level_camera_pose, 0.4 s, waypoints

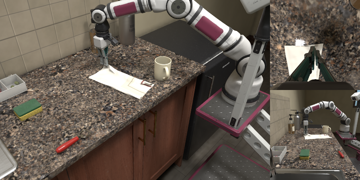R -158 623 1070, 0 100 1, 56 0 83, 1. Camera 669, 0 60 80, 100 1 0
R461656518500600501556500583001

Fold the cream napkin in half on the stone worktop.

R464638511500600501555499584000
